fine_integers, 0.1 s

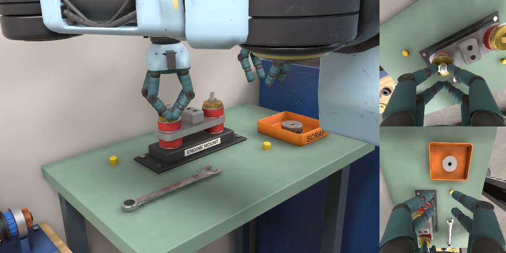R 423 -154 149, 0 0 -100, -100 -1 0, 33, tips 18 -25 130, 19 24 131, -19 25 131, -19 -25 131. L 476 66 110, 0 0 -100, -45 -90 0, 13, tips 19 14 131, 19 -15 130, -19 -6 131, -19 6 131. Base. Camera -119 495 346, 73 -59 -35, -64 -77 -4
42326,-15401,14906,22368,-22055,-76,3324,1806,-2499,13050,1857,2445,13062,-1857,2493,13060,-1857,-2465,13068,47647,6552,11040,30563,-7185,74,1304,1926,1409,13074,1857,-1515,13042,-1857,-579,13053,-1857,643,13055,0,0,0

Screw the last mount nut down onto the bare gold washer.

42332,-15384,14907,22364,-22051,-64,3318,1804,-2505,13046,1857,2456,13056,-1857,2503,13054,-1857,-2463,13041,48367,7440,10988,27204,-15697,-9,0,1883,873,12908,1857,-775,12779,-1857,114,12746,-1857,-60,12750,-6,3,2
